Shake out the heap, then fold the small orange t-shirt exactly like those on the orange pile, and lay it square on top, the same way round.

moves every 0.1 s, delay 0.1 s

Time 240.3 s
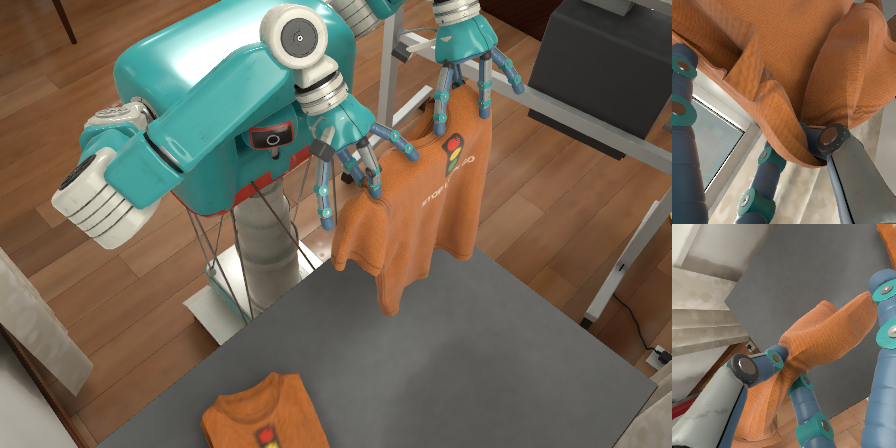C553 R512645374543582463450556566000t500495625i575500622m500506628r425500622e432634363 L552644409531582452455557568000t500507624i576500622m500495627r424500622e565621498

R500500501 L499499501504509495500e498498500
R500500501 L498499501503508495500
R500500501 L498499500503508495500
R500500502 L499499500503507495500
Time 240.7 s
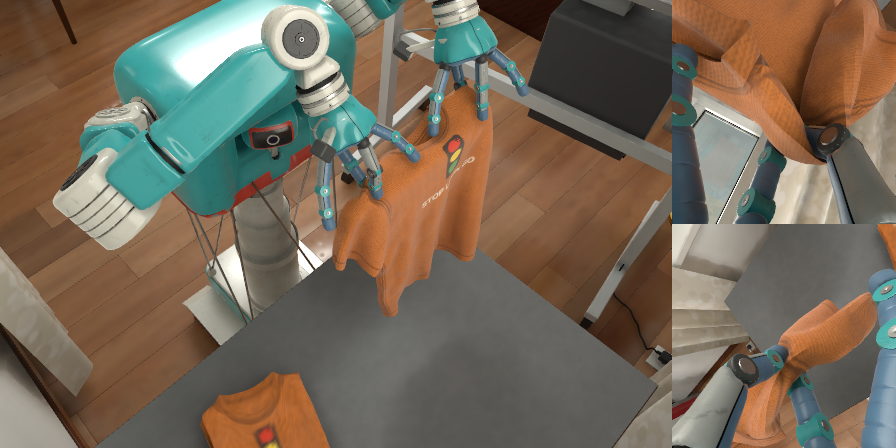C553 R512645374543582463450556566000t500495625i575500622m500506628r425500622e432635363 L552645409531582452468557576000t500507623i576500622m500495627r424500622e564621498

L499499500502506496500
R499499501 L499499501501504498500
hold
hold
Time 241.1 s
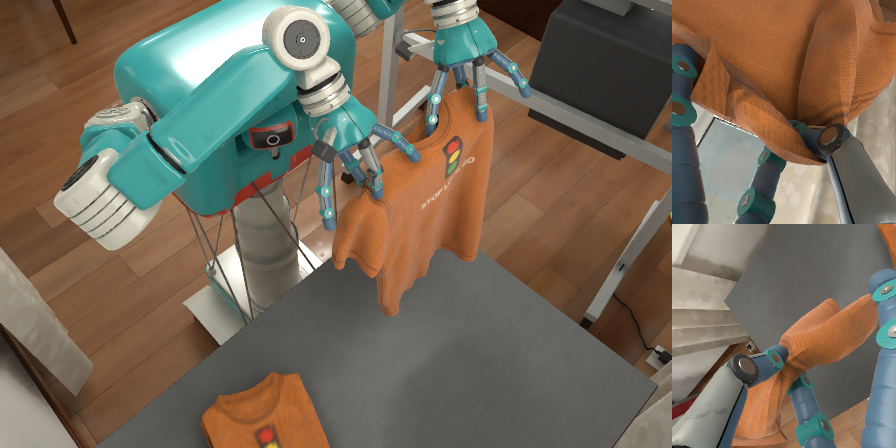C553 R512646374544582463450556566000t500495625i575500622m500506628r425500622e432635363 L552645409531582452477556580000t500507623i576500622m500495627r424500622e565621497

hold
hold
hold
hold
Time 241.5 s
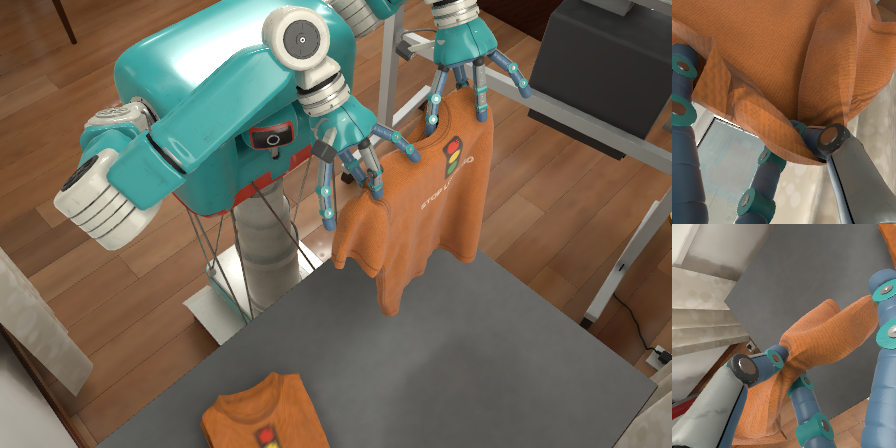C553 R512646374544582463450556566000t500495625i575500622m500506628r425500622e432635363 L552645409531582452477556580000t500507623i576500622m500495627r424500622e565621497

R511478488e501484512 L511478488
R523457475e512476522 L522457475
R523454474 L523455474
R513474484 L513475485
